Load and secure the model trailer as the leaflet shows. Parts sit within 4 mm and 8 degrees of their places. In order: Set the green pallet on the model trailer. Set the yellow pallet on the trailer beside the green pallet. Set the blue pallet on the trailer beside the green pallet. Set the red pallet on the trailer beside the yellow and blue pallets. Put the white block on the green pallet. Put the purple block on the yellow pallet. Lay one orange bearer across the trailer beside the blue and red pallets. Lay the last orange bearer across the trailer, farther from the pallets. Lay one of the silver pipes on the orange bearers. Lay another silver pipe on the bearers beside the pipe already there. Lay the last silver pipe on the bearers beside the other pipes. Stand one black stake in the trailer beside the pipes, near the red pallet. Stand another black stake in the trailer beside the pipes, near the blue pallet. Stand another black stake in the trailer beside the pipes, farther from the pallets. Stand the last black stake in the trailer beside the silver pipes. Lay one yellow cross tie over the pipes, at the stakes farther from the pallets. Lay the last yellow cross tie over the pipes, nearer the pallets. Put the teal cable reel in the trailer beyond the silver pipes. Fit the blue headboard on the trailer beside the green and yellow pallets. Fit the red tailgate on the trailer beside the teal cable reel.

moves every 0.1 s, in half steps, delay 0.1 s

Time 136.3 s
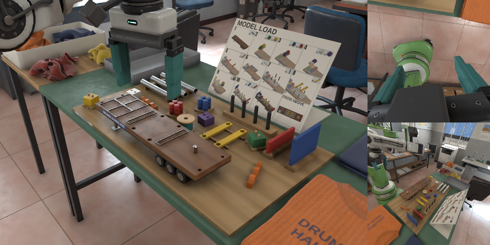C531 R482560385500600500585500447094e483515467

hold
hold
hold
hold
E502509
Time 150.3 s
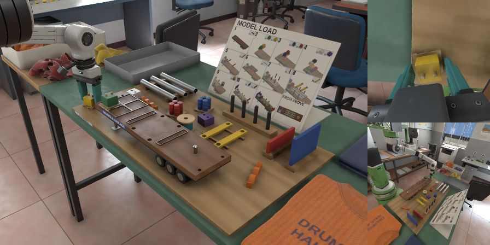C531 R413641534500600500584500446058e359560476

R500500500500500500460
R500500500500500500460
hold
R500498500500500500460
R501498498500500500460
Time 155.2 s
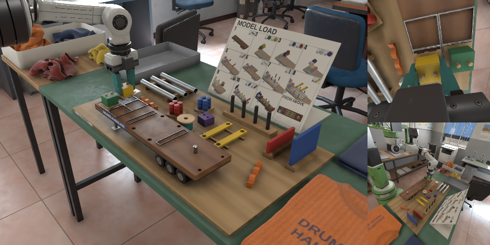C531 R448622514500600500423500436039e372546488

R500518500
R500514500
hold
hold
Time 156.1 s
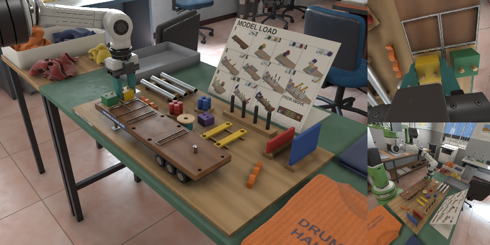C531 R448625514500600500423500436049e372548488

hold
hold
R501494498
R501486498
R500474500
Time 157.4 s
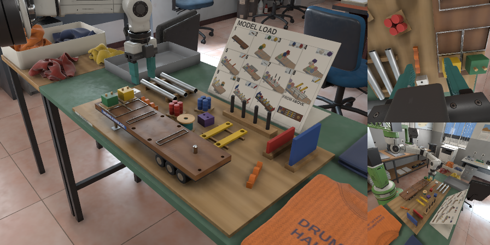C531 R470614516500600500429500429057e390547495

R603522511500488500500
R603524511500488500500
R602526509503488499500
R600530510503488499500
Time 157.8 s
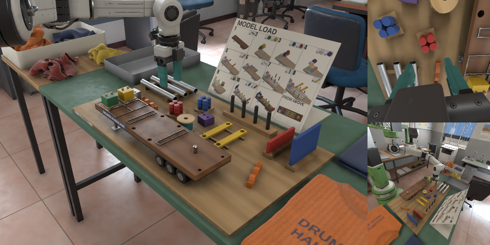C531 R492619518500600499436499423057e412550498

R597532511501488498500
R589534510500490500500
R574536508502492501500
R552536506503494499500e560510485
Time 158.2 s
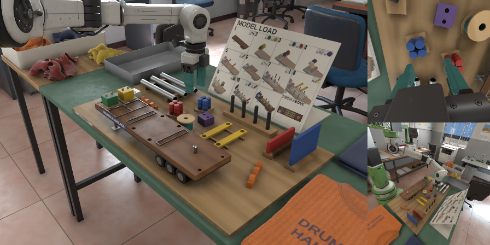C531 R510626520499600499442499418057e434554495

R529530503503494499500
R514520503
hold
hold
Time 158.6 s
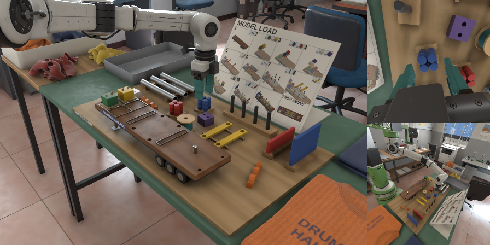C531 R515631521500600500444500417057e439556493

hold
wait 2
R497500501
hold
hold
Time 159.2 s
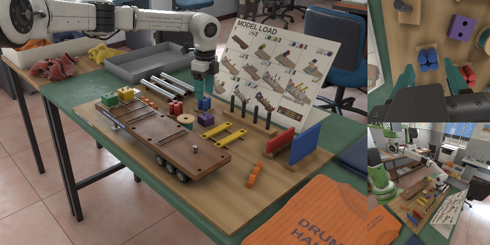C531 R514631521500600500444500417057e438556493

hold
R502514501
R502530501
R502536501
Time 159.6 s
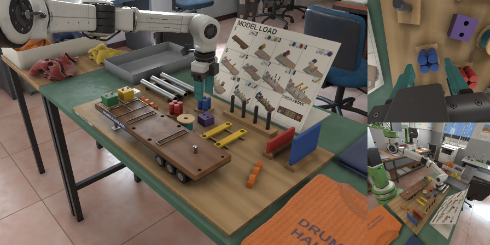C531 R515634521500600500444500417057e439557492

R500532500
R500520500
hold
R500498500
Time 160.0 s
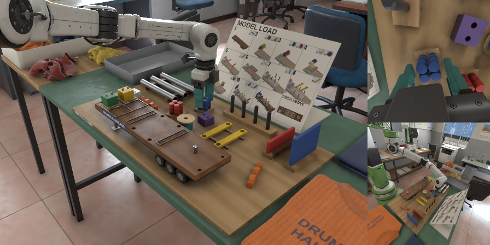C531 R515638521500600500444500417057e441560491

R500498500500500500460
R500500500500500500460
R500498500500500500460
hold
R500498500500500500460
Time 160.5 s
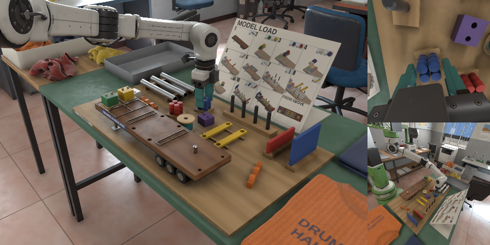C531 R515638521500600500444500417042e440560491

R500500500500500500460
R500500500500500500490
R500500500500500500490
R500498500500500500490
R500482500
R498464499501498498500
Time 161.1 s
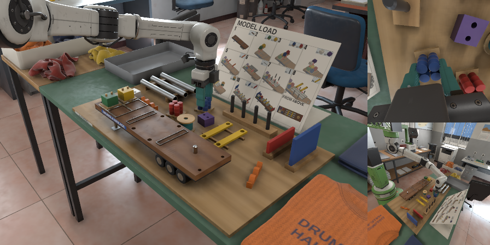C531 R515638521500600500444500417039e440559491

R491446496500486500500
R478440491500474500500e467470519
R462440483500466500500e444468521
R442448477498462499500e425476520
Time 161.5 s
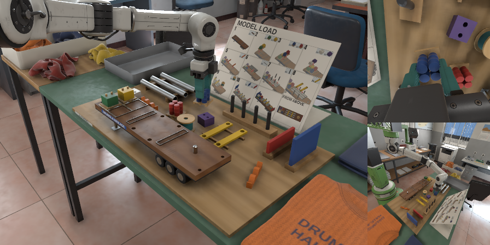C531 R512627520500600501455501411039e432553495

R429460472498462499500
R424472470497462501500
R422478469497462501500
R420484468499462502500
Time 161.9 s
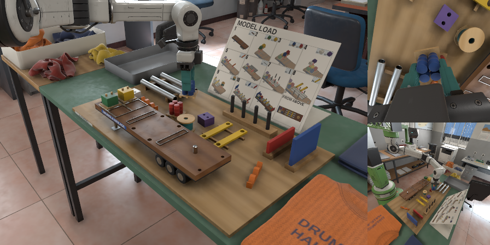C531 R497619514501600500482501402039e414552497

R418490467499462502500e418500495
R419494465497460501500e419498491
R420494468498460499500
R420494468500462500500
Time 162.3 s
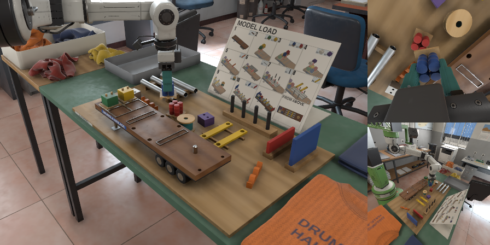C531 R480617507500600500511500401039e396552495

R418496467499462502500
R419496465497462501500
R421498466498462499500e422504469
R422500469500462500500
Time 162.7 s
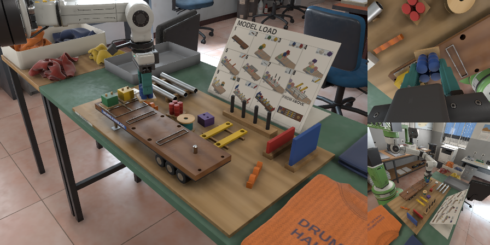C531 R463616500501600500538500408039e378554489

R428502471499464502500
R437506475497470501500
R454510481499476502500
R470514488500484500500
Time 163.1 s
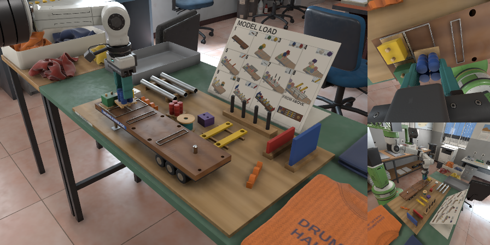C531 R448617495500600500560500420039e365556482

R487512495500492500500
R496508499
hold
hold
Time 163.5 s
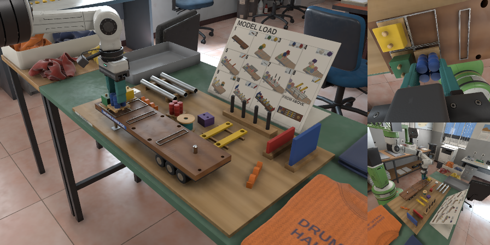C531 R445619493500600500564500423039e364557480

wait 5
R500508500
R500518500
R500518500
R500514500
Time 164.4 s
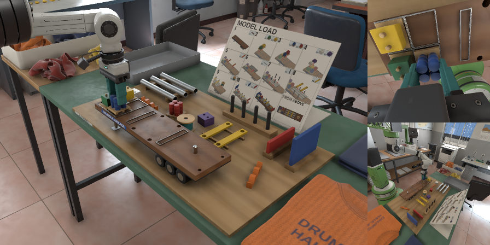C531 R445622493500600500564500423039e364559480

hold
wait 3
R500502500500500500510
R500502500500500500505
hold
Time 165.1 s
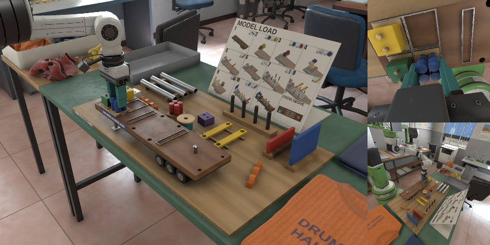C531 R445623494500600500564500423039e364559480

hold
R501494498
R501484498
R500474500
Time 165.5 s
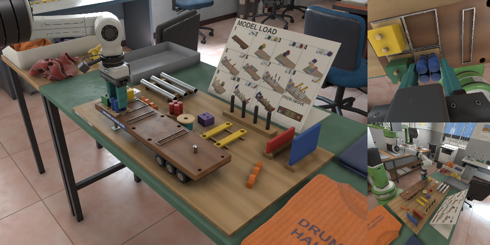C531 R445623493500600500564500423044e364559480

R499466502
R504452501500498500500e502468512
R511436504500492500500
R528438511500490500513
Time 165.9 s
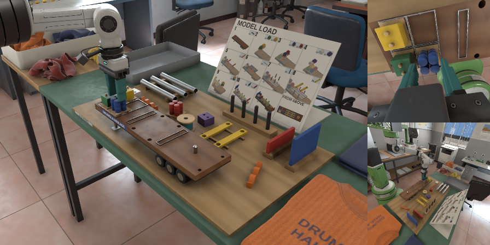C531 R446614494500600500565500424044e365553482

R549460522500490500500
R572490531500488500500
R582520537500486500500
R588540539500486500500e588518533
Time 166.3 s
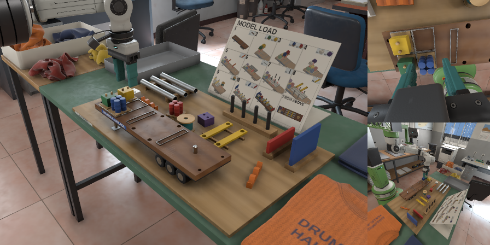C531 R458608499500600500571500430057e378552490

R587552537500486500500e588520527
R587558537500486500500
R582558537500486500500
R575556534501486498500
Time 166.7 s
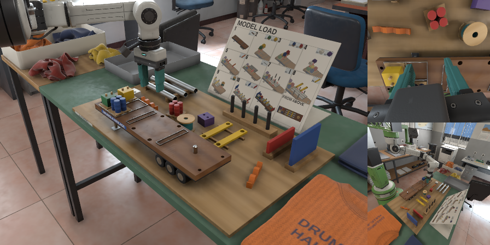C531 R476619507499600499578500438057e398557494

R564550530503488499500
R549542522503490499500
R531534514
R514524508501496498500
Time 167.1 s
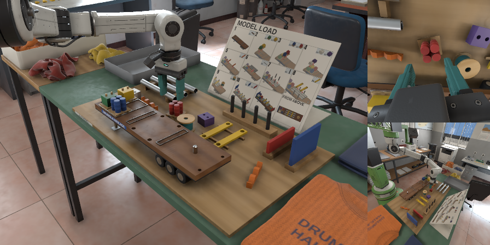C531 R489629513500600500583500444057e409562494

hold
hold
hold
R500514500
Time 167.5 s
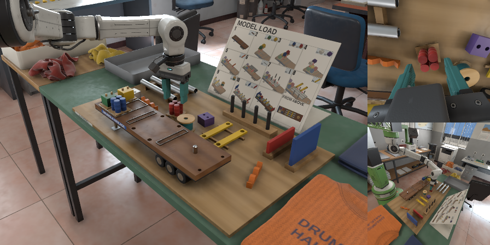C531 R490631513500600500584500445057e410563494

R502528501e505506498
R502536501
R500532500
R499520497
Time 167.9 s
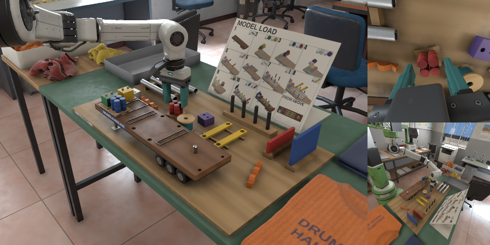C531 R490637514500600500584500445057e411565493

R500506500
hold
R500500500500500500460
R500498500500500500460
R500498500500500500460
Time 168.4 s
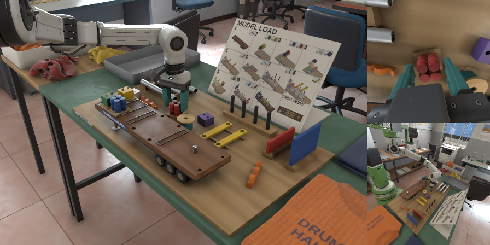C531 R490638514500600500584500445057e411566493

R500498500500500500460
R500500500500500500460
R500500500500500500460
R500496500
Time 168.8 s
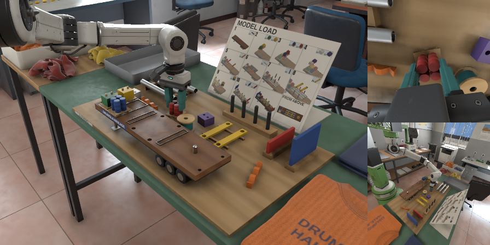C531 R490638514500600500584500445039e411566493

R500482500
R500466500502498501500
R498458499502486501500
R494460498500474500500
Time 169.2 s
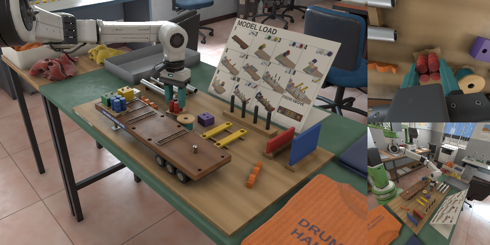C531 R490634514500600501585500447039e410563494

R491460496498466499500
R485460494498464499500e481486503
R477464493500464500500e475484503
R471468491499462502500
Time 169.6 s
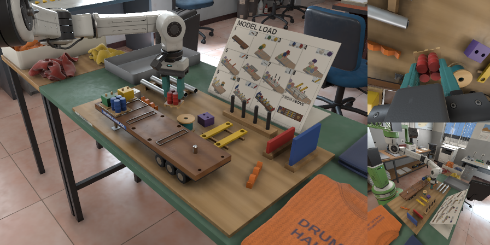C531 R487625513501600500595499469039e406561494

R468474489500462500500
R464478488500462500500
R460482486500462500500
R458486486499462502500
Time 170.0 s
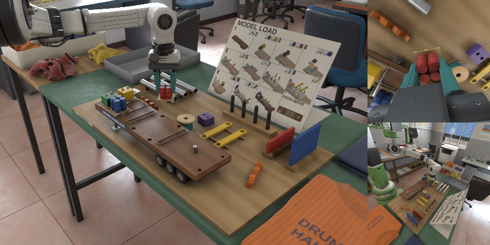C531 R480620510500600501600500497039e398561493

R458490487500462500500e459504490
R458492487498462499500e457502489
R456494487498462499500
R457494485499462502500
